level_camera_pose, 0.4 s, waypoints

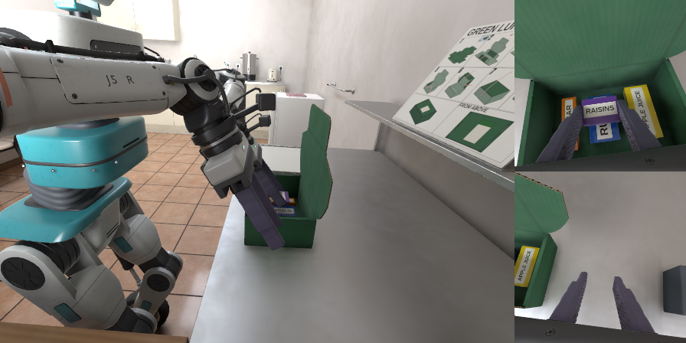R 40 258 356, 50 86 -2, -2 0 -100, 44. L 76 328 614, 60 80 -1, -2 0 -100, 59. Camera 398, 2 39 92, 100 -5 0
R510565339550586498498500400044 L519582403560580499498500400059

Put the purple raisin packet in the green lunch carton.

R510564339 L519590403560580499498500400070
